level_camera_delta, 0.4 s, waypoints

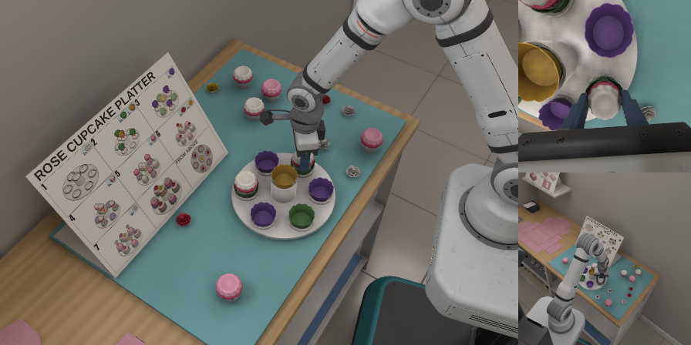R 93 1027 815, 1 100 0, -9 0 100, 46. Camera 1096, -1 80 60, 100 1 0

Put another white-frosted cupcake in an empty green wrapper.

R500500500501500500525
